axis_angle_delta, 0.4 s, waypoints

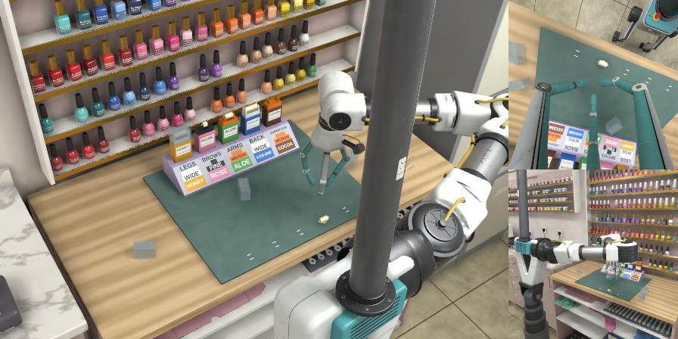R 454 -352 97, 2 0 -100, 22 97 1, 27, tips 0 -20 199, 18 10 199, -17 10 200. Base. Camera -329 477 1192, 58 -45 -68, -59 -81 4

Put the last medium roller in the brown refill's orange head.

position: -4.3 0.2 -4.0; rotation: 0.02 0.05 1.00 10.8; gripper: 2.7; thumb: 0.0 0.0 0.0; index: 0.0 0.0 0.0; middle: 0.0 0.0 0.0
base: 0.0 0.0 0.0
